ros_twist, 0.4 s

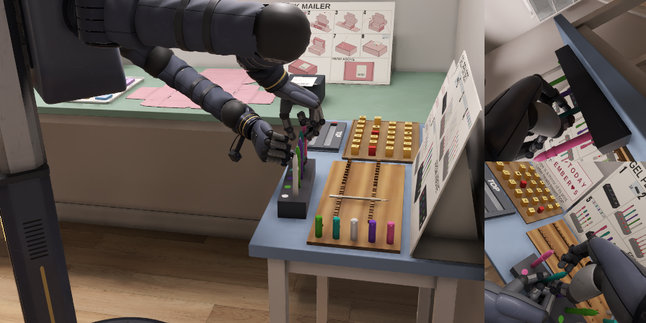R 471 -224 130, 0 -1 -100, 96 -28 0, 20, tips 16 29 124, 24 64 125, 6 65 125, -10 40 66, -22 40 59. L 470 -224 66, 71 -66 -26, 68 73 0, 0, tips 16 -37 124, 17 -56 125, 6 -45 63, -10 -43 56, -22 -42 51. Base. Camera -205 -1308 615, 40 83 -39, 89 -45 -5

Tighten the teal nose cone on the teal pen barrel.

right_twist: {linear: {x: -0.002, y: -0.002, z: -0.001}, angular: {x: 0.01, y: 0.02, z: 1.74}}
right_gripper: {position: 0.020}
right_thumb: {thumb_x: 0.000, thumb_y: 0.000, thumb_z: 0.000}
right_index: {index_x: 0.000, index_y: 0.000, index_z: 0.000}
right_middle: {middle_x: 0.000, middle_y: 0.000, middle_z: 0.000}
right_ring: {ring_x: 0.000, ring_y: 0.000, ring_z: 0.000}
right_little: {little_x: 0.002, little_y: -0.003, little_z: 0.002}
left_twist: {linear: {x: 0.000, y: 0.000, z: 0.000}, angular: {x: 0.00, y: 0.00, z: 0.00}}
left_gripper: {position: 0.000}
left_thumb: {thumb_x: 0.000, thumb_y: 0.000, thumb_z: 0.000}
left_index: {index_x: 0.000, index_y: 0.000, index_z: 0.000}
left_middle: {middle_x: 0.000, middle_y: 0.000, middle_z: 0.000}
left_ring: {ring_x: 0.000, ring_y: 0.000, ring_z: 0.000}
left_little: {little_x: 0.000, little_y: 0.000, little_z: 0.000}
cmd_vel: {linear: {x: 0.000, y: 0.000}, angular: {z: 0.000}}
